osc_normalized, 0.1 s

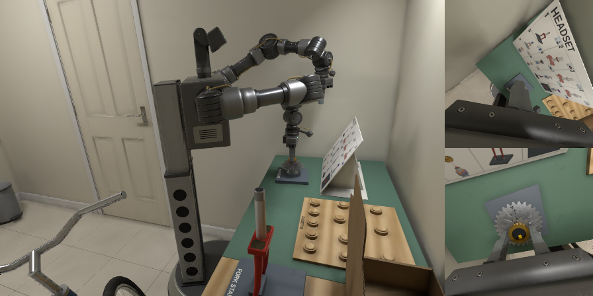R 451 33 874, 0 0 -100, -41 -91 0, 42. L 631 140 1123, 0 0 -100, 30 -95 0, 0. Base. Camera 79 -1183 1390, 2 94 -33, 100 -5 -8

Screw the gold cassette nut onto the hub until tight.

[0.001, 0.003, -0.001, 0.009, -0.008, -0.321, 0.46, 0.000, 0.000, 0.000, 0.000, 0.000, 0.000, 1.00, 0.000, 0.000, 0.000]
